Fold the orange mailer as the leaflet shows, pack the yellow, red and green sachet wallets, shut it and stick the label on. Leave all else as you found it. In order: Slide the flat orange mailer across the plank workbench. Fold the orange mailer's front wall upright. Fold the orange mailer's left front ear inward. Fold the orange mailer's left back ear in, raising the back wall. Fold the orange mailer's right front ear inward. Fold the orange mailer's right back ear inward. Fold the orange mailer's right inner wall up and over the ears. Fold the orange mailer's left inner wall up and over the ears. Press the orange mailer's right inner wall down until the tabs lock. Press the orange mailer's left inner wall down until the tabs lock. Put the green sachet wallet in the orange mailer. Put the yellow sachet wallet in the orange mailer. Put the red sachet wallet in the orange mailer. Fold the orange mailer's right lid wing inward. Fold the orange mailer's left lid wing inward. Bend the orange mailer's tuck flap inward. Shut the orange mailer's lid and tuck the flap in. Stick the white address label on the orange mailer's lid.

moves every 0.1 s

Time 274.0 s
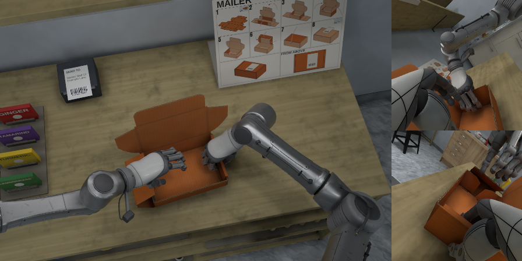C565 R513821367500600500406500467004t518544632i525563634m506564634r489565630e589762311 L477793349537591518429540442057t513485634i525412636m506412636r488412632e365728292

R500502499t498522491 L477492481487486498500t498511500i500489500m500489500r500489500
R500501499t497522491 L477493482487486498500t498510500i500490500m500490500r500490499e487475492
Rt497522490r500498500 L477493486488486497500e488479491
Rt497522490m500490495 L478494489488487496500
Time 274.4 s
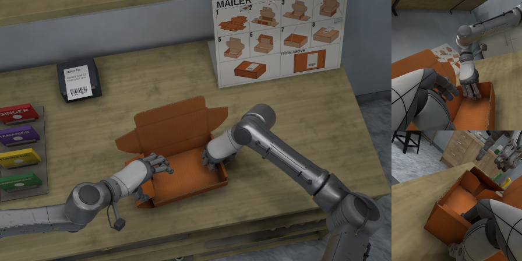C565 R513821367500600500406500467003t518544632i525563634m506563634r489564630e589762311 L467790341538592509445531422082t511498634i525400636m506400636r488399631e358719288

Rt497522490r500497499 L478496492488487495500
Rt496522490 L478498495487487494500
Rt496521490 L478499499488488493500
Rt496521490 L479499503489488492500
